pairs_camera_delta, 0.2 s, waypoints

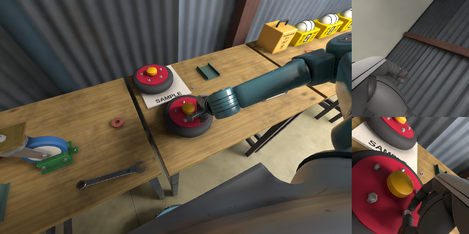R 99 -4 594, 0 59 81, -9 -80 59, 1, tips 18 35 107, 19 59 108, 6 44 74. L -552 -115 -35, -34 -77 53, 91 -12 41, 96, tips 15 12 123, 21 -106 124, 4 -106 125. Base. Head -25 54. Camera 535, 0 -59 -81

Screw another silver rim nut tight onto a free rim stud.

R: position x=+0 y=+0 z=+1 rotation rx=+0.0 ry=+15.3 rz=+21.0 grip=-1 thumb thumb_x=+1 thumb_y=+5 thumb_z=-3 index index_x=+1 index_y=-7 index_z=-4 middle middle_x=+0 middle_y=+0 middle_z=-1 | L: position x=-1 y=+0 z=+0
